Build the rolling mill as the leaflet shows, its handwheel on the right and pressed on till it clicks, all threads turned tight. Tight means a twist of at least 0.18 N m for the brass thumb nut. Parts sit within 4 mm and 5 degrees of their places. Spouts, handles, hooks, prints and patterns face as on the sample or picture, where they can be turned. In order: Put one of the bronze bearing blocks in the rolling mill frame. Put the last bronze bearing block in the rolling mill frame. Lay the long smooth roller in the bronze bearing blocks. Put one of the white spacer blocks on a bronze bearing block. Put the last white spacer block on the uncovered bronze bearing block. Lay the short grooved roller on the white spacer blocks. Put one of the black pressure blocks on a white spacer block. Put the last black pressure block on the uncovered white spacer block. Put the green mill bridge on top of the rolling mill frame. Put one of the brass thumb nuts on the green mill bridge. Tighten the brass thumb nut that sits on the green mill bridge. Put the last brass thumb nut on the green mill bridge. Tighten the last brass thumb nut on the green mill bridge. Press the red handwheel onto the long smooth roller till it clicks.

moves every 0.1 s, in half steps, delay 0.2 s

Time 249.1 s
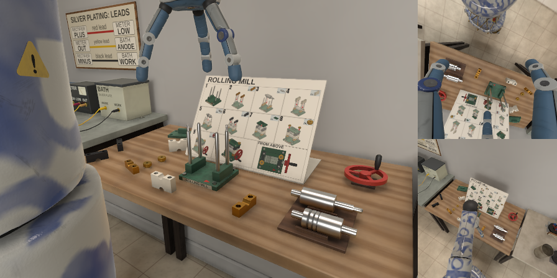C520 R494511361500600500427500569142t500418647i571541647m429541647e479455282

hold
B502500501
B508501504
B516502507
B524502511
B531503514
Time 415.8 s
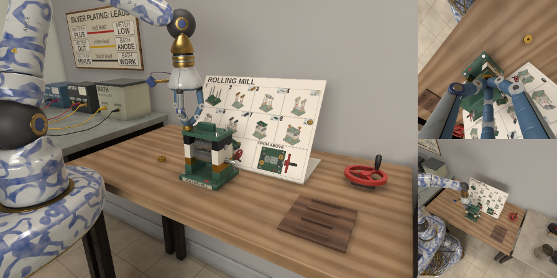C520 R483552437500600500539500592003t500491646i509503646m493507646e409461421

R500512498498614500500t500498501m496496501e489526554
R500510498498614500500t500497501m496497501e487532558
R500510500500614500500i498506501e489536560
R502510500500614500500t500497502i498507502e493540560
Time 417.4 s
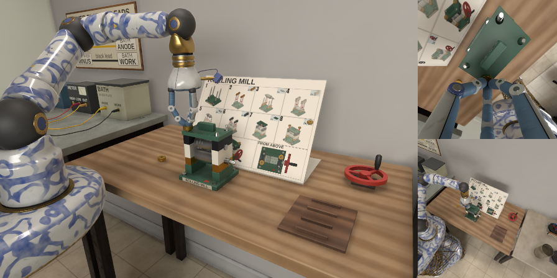C520 R483552436499600500448500415004t500490646i508507646m492505646e406493460

Ri504503502m495499502
Ri504502502m495498502
R502510502500506500500t500493502i507504502m492499502
R502500502500518500500t500487502i513507502m486502502
R502490502498526500500t500479501i520510501m479506501
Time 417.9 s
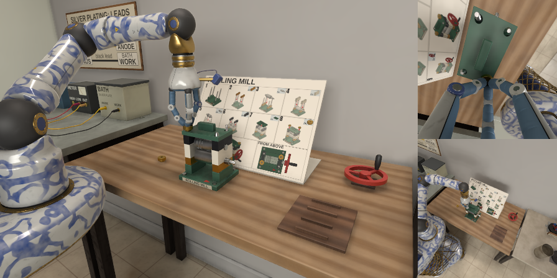C520 R483552436499600500432500427005t500490647i508507646m492507647e407496462

R500490502498502500500t500479500i518509500m478509500
R498494500500468500500t500493499i507503499m491506499
R500500500502448500500t500502499i499499499m501503499
R500500500500444500500t500505499m506500499e494478488
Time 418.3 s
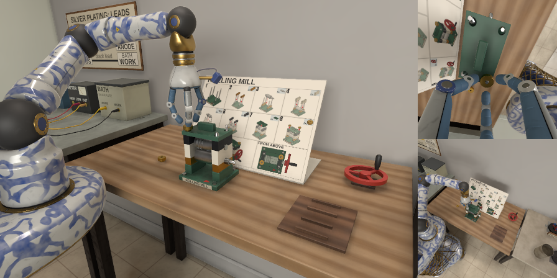C520 R483551437499600500426499433042t500470648i524515648m474511648e407497462

R500500500500446500500
R500500500500446500500t500502500
R500500498500444500500t500501500
R500502500500446500500m501500500e494482486
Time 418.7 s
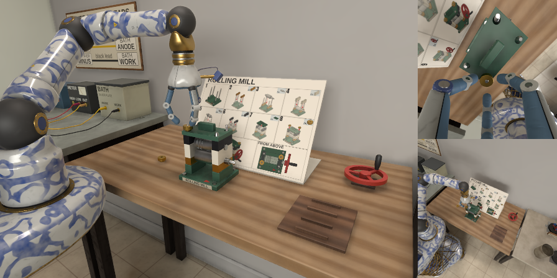C520 R483551437499600500458500409040t500472647i524514647m475514646e406492459

R500510500500456500500
R500518500500468500500
R500520500500484500500
R500516500
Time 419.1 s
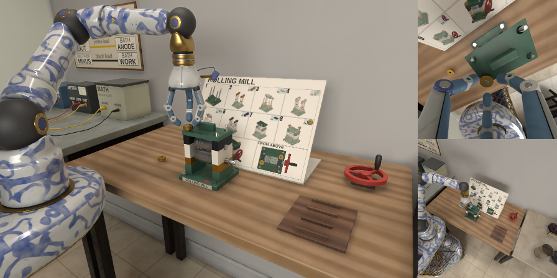C520 R483552436499600500494500400038t500473647i524514647m476513646e405487456

R500508500
hold
hold
R500500500t500506500i495497500m504498500
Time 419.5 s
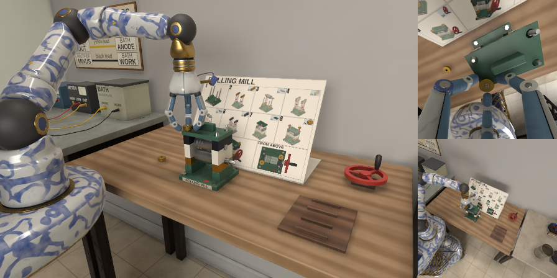C520 R483555436499600500502500400038t500473647i524514647m477513646e405487456

Rt500511500i490494500m509495500
Rt500512500i490494500m510494500
Rt500501500i496497500m505497500
Rt500509495i490494494m510494494
Rt500522487i475485481m525486482
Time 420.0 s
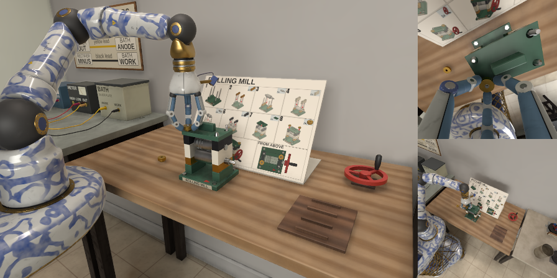C520 R483555437499600500501500400024t500480648i517510647m482510647e405487456

Rt500533478i464479467m535480468
Rm535480469
R500498498500506500500i466480469
R500498498500520500500m534480470
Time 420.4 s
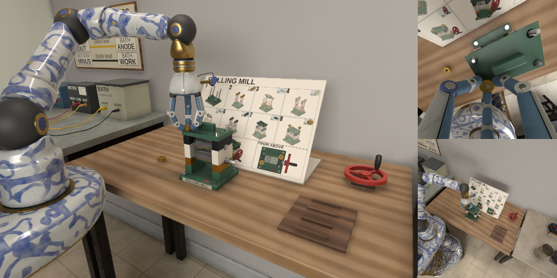C520 R483556437499600500501500400021t500481646i515509646m484509645e405487456

R500498498500530500500
R500498498500534500500
R502496498500534498500
R502496498500534498500t500530480i464482469m531477471
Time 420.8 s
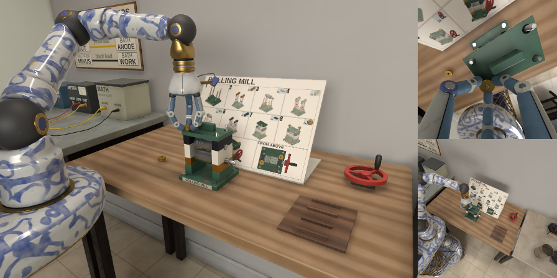C520 R483556437499600500489500401020t500481646i516508645m486510645e405489457

R502496498500534500500e504520514
R502496498500534500500
R502496498500534500500
R502496498500536500500
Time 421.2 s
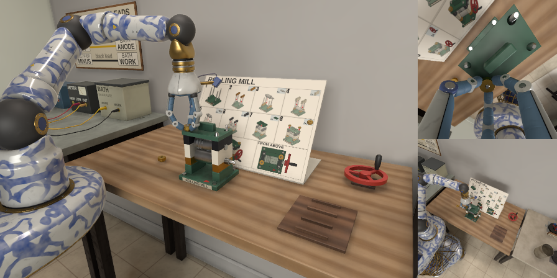C520 R483556437499600500466500406021t500481646i517508645m486511645e406492460

R502496498500536500500
R502496498500536500500i463483469m530476471
R502496496500534500500
R502496496500534500500
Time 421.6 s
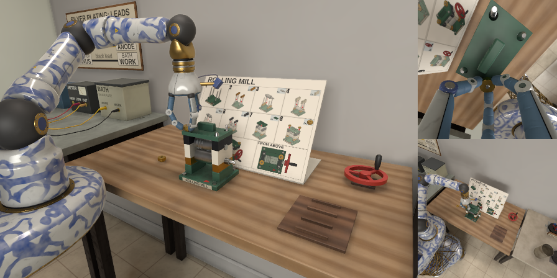C520 R483556437499600500444500417021t500482646i517507645m486511645e406495461

R502496496498536500500i462484469m529474471
R502496496500536500500e506520510
R502496496500530500500
hold
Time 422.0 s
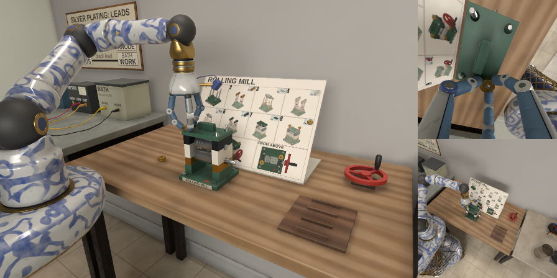C520 R483556437499600500426499433021t500481646i517507645m486511645e407497463

hold
Rt501530480i461485469m528473471
hold
Rt500516491i478491487m517486488
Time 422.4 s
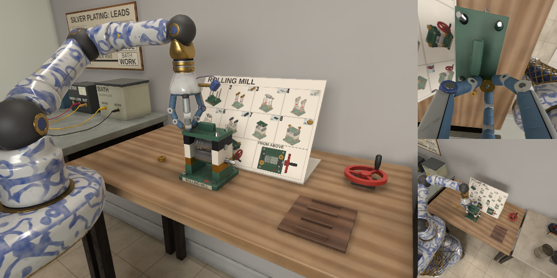C520 R483556437499600500419499442021t500481646i517507645m486511645e407500464

Rt500500501i500499500m501500500
Rt500499500i501500500m499500500
Rt500499500i501501500m499500500
Rt500499499i501501500m499500499
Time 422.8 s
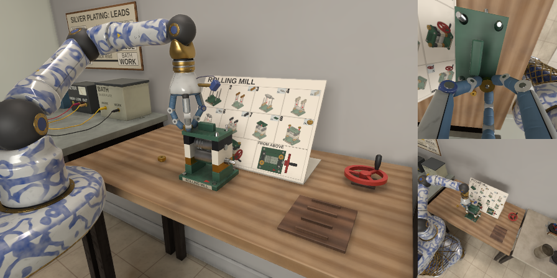C520 R483556437499600500419499442023t500480646i518507646m486512645e408500464

Rt500499499i502502500
Rt500497499i503502500m498501499
hold
Rt500499500i502501500
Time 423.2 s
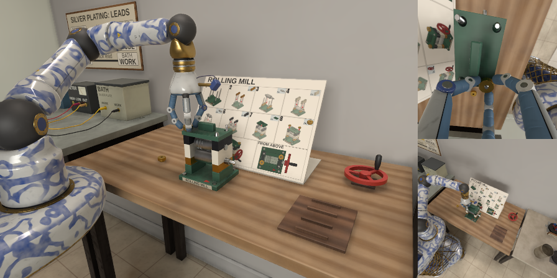C520 R483556436499600500418499443028t500477646i520508646m483514645e408500464

Rt500499500i502502500m498500500
Rt500499501i502503500m497499501
Rt500498501m497499501
Ri501502501m497500501
Rm498500501
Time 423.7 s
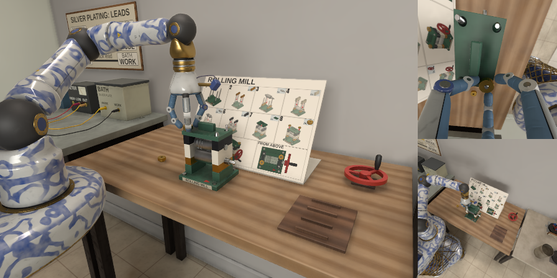C520 R483555436499600500418499443034t500475646i523511646m479514645e408500464

hold
R500494500500498500500t500493500i505504500m494503500
R500482500500494500500
R498474504500478500500
R494476508500454500500
R488482512500436500500
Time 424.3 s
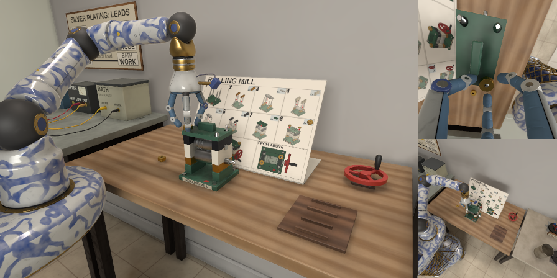C520 R483554436499600500419499441046t500469646i527515647m474515646e408499463

R484490516500428500500e472470485
R480496520500424500500e470474487
R478502524500424500500e468474485
R476506524500426500500e468474483
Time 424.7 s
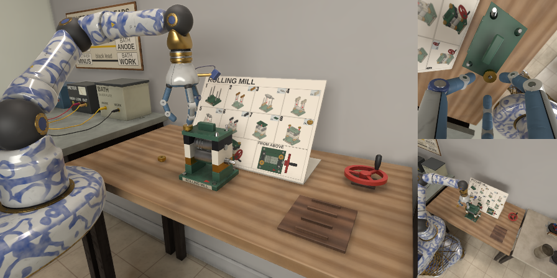C520 R481550439499600500450500414050t500467646i528516647m472516646e403492460

R475508527500426500500e468474481
R475510529500426500500e468474481
R475512531500424500500e470476479
R473514531500426500500e472476479
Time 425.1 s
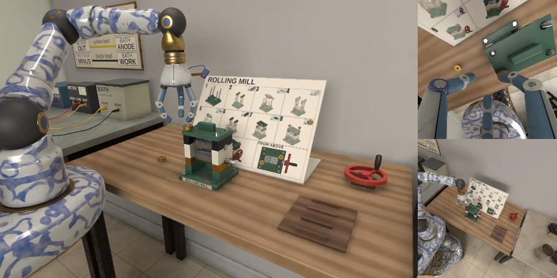C520 R476551444500600500503500400050t500467646i528517647m472517646e396487457

R473514531500426500500e474476477
R473514529500426500500e478476476
R473516529500424500500e481478474
R475518529500426502500e485478474
